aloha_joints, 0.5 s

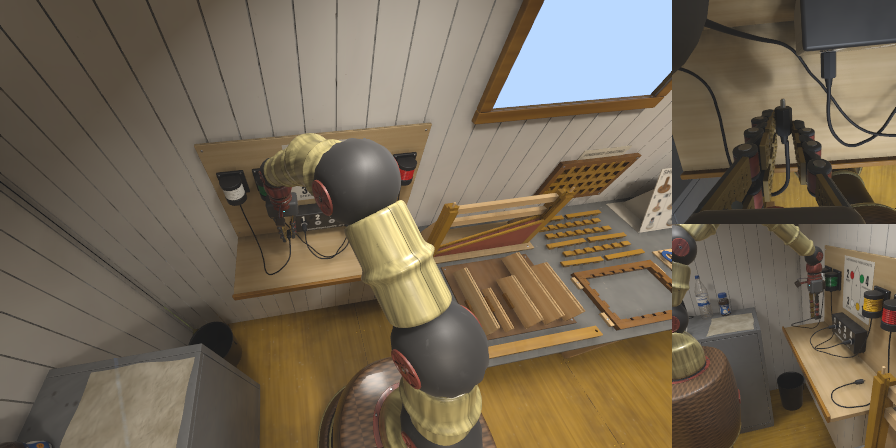R joints -21 23 22 83 0 50 25, 626 233 148, 2 1 -100, -7 -100 -1, 16. Torso joints 320. Camera 54 180 876, 62 -13 -77, -19 -98 0
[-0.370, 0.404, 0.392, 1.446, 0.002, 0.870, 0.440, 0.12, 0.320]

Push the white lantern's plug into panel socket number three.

[-0.185, 0.329, 0.426, 1.533, -0.006, 0.831, 0.216, 0.05, 0.320]
